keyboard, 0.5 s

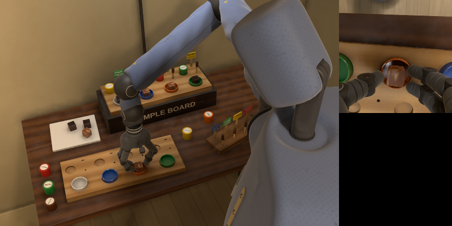R -163 1238 1112, 0 100 0, -95 0 -32, 37, tips 0 -31 176, 15 29 178, -15 29 178. Base. Camera 1298, -2 66 75, 100 4 0

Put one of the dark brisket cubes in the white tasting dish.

> r14 q1 z5 thumb 0 -2 0 index 0 3 0 middle 0 2 0
